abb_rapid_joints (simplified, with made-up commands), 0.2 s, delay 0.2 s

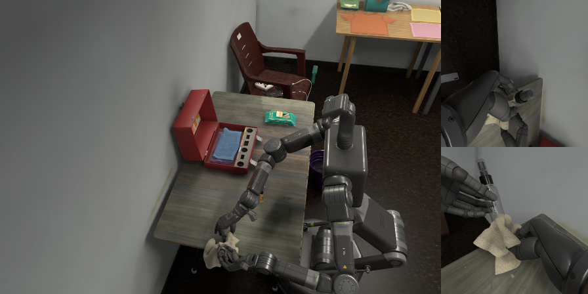R joints 73 -16 -92 61 30 -43 72, 490 307 756, 2 35 -94, 86 48 20, 0, tips 23 42 123, 23 56 127, 5 38 121, -12 47 121, -27 85 110. L joints -18 54 19 113 64 -34 125, 481 412 831, 78 -62 -5, -35 -51 79, 26, tips 2 -27 122, 20 -64 125, 4 -72 127, -13 -72 122, -27 -64 109. Torso joints 215. Base. Camera 248 1167 2257, 19 -68 -71, -97 -23 -4
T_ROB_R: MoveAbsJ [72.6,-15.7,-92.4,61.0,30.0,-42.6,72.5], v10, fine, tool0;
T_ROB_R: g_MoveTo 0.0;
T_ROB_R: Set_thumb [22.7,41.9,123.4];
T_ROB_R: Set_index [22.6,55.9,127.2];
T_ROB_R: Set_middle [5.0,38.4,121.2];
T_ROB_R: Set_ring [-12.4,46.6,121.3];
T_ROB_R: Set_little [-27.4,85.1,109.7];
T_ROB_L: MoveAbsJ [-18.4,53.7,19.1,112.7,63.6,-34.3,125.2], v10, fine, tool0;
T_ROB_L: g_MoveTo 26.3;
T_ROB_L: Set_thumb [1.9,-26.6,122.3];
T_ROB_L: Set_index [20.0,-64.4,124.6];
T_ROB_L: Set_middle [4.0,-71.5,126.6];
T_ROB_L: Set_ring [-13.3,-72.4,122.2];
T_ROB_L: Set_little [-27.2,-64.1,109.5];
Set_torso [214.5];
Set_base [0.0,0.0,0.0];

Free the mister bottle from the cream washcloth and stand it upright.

T_ROB_R: MoveAbsJ [72.1,-15.6,-93.0,60.3,30.0,-43.0,72.2], v50, fine, tool0;
T_ROB_R: Set_thumb [21.1,80.0,98.7];
T_ROB_R: Set_index [17.7,23.2,110.8];
T_ROB_R: Set_middle [5.1,34.6,118.5];
T_ROB_R: Set_ring [-12.4,46.7,121.4];
T_ROB_L: MoveAbsJ [-19.3,55.0,20.9,112.1,67.3,-33.8,123.8], v50, fine, tool0;
T_ROB_L: g_MoveTo 10.7;
T_ROB_L: Set_thumb [18.8,-67.2,104.0];
T_ROB_L: Set_index [19.9,-44.1,116.7];
T_ROB_L: Set_middle [4.4,-54.6,120.7];
T_ROB_L: Set_ring [-11.7,-65.5,120.3];
T_ROB_L: Set_little [-27.1,-64.8,109.5];
